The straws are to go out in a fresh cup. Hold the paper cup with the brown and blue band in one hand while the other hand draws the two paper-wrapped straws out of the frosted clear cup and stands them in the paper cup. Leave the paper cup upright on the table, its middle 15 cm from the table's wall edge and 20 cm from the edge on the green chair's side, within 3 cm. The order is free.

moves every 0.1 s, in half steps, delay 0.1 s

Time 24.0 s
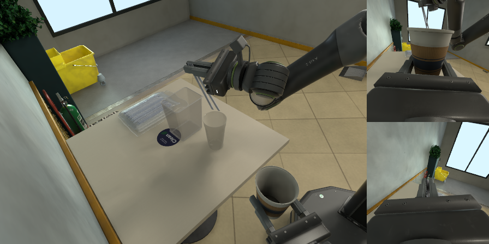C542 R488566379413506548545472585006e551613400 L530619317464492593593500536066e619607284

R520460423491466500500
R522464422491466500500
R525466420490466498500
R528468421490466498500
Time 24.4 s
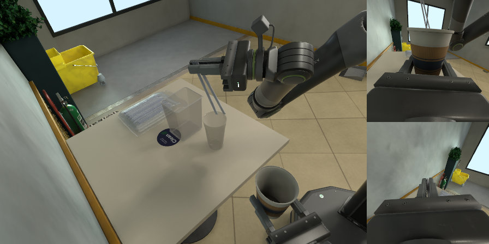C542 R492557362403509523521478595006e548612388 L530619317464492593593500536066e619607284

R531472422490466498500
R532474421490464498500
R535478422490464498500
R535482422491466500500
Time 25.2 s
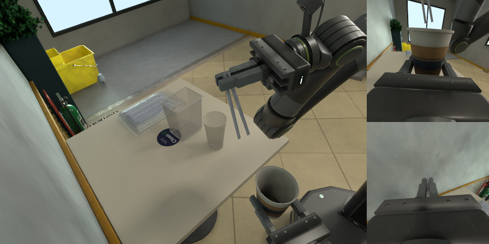C542 R506549327406512469468492595006e550610366 L530619317464492593593500536066e619607284

R546496426490466498500
R548496429490466498500
R544500440493470499500
R539502452493474499500
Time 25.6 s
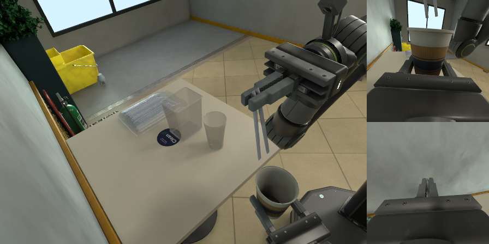C542 R515548311416510446446499584006e555613358 L530619317464492593593500536066e619607284

R530502465496482500500
R522500476497488499500
R513500487
R507500496500498500500
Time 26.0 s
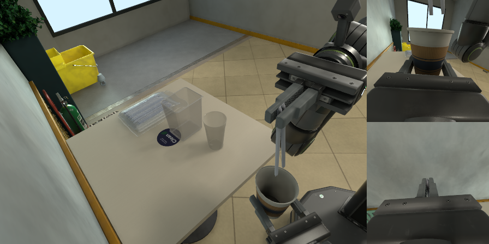C542 R520549304424509436436502576006e559615355 L530619317464492593593500536066e619607284

hold
R503498501
hold
hold
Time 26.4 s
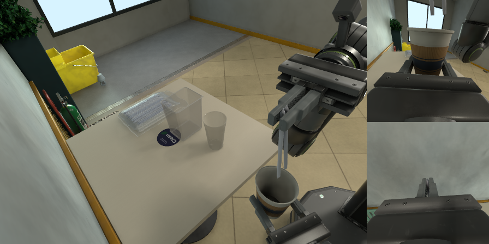C542 R521549304424509435435502576006e559615355 L530619317464492593593500536066e619607284

R504518500
R504542500
R503560501
R503572501
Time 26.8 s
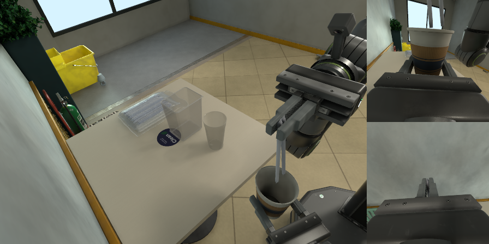C542 R520558304424509435435502576006e567622359 L530619317464492593593500536066e619607284

R504578500
R504576500
R504566498
R504552498
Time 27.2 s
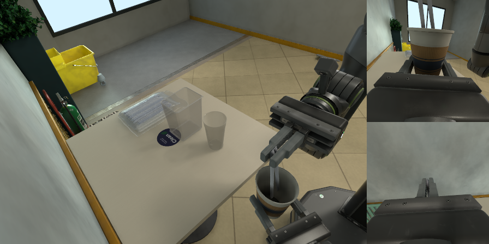C542 R521574304424509435435502576006e586633365 L530619317464492593593500536066e619606284

R503536501
R503526501
hold
R504502500
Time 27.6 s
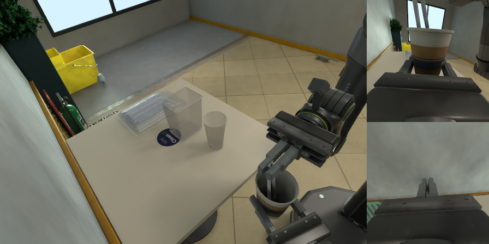C542 R520581304424509435435502576006e592636368 L530619317464492593593500536066e619606284

hold
hold
R504498498498500501540
R504498498498500501540
R503498501500500500540
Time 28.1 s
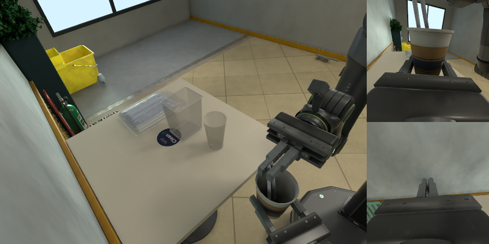C542 R521581304424508435435502576006e593636368 L530619317464492593593500536066e619606284

R503496501500500500540
R504496500500500500540
R504498498500500500540
R504498498500500500540
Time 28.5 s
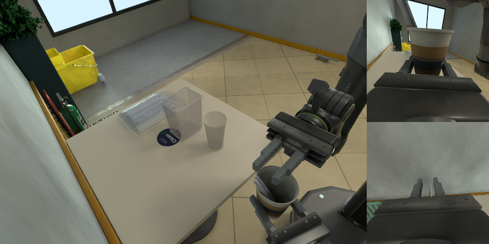C542 R521581304424509435435503576043e592636368 L530619317464492593593500536066e619606284

R504498500500500500540
R503498501501500502540
R503498501501500502540
R504498500500500500500
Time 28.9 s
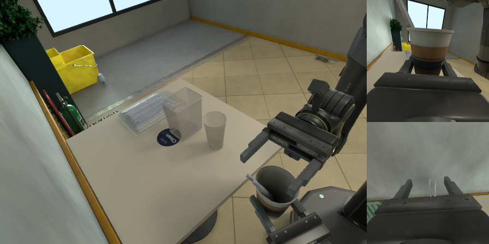C542 R520581304424508435435502576099e592636368 L530619317464492593593500536066e619606284

hold
R505498502
R516496510
R529496522500498500500
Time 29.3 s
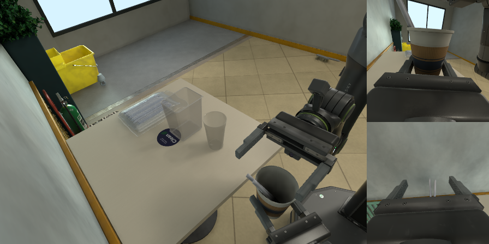C542 R522580305424509435435502576110e593636368 L530619317464492593593500536066e619606284

R532504529502494499500
R527516531504488500500
R510532524508478498500
R497544517511470495500
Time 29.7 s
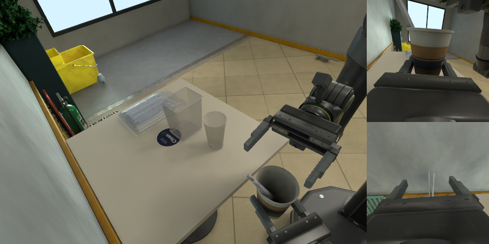C542 R527584311431511429428500570110e590637384 L530619317464492593593500536066e619606284

R496540515514468493500
R506528517516470492500
R520518517520472490500
R527512518521474489500
